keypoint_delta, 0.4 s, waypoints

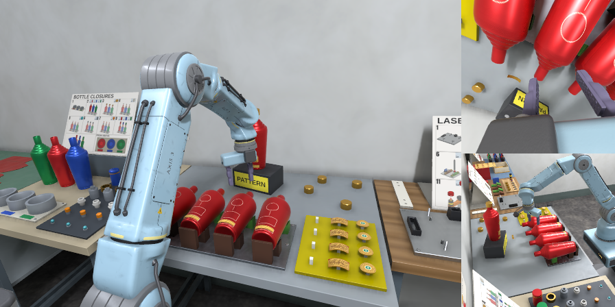R 30 365 787, 6 99 -10, -96 3 -28, 54. Base. Camera 500, -3 34 94, 100 8 0

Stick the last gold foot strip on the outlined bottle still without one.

R596547570480500447478498522
